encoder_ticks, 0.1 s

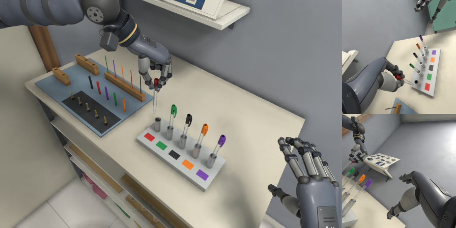R joints 11 61 -39 94 26 38 30, 542 -254 181, 67 61 -43, 32 28 90, 96, tips 15 -12 123, 21 106 124, 4 106 125, -13 107 122, -28 104 102. L joints 66 43 -69 107 64 -61 17, 547 95 205, 3 -3 -100, -71 70 -4, 1, tips 15 -37 124, 24 -52 126, 7 -55 126, -9 -40 61, -21 -40 56. Torso joints 815. Base. Camera 214 -183 553, 58 38 -72, 61 -79 8
2175,2744,1602,3116,2349,2478,2387,96,15,-12,123,21,106,124,4,106,125,-13,107,122,-28,104,102,2795,2541,1261,3263,2772,1359,2239,1,15,-37,124,24,-52,126,7,-55,126,-9,-40,61,-21,-40,56,815,0,0,2048

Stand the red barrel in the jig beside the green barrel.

2175,2745,1602,3117,2349,2478,2387,96,15,-12,123,21,106,124,4,106,125,-13,107,122,-28,104,102,2794,2522,1257,3259,2768,1359,2234,0,15,-42,123,24,-50,125,6,-52,125,-10,-40,62,-21,-39,56,815,0,0,2048
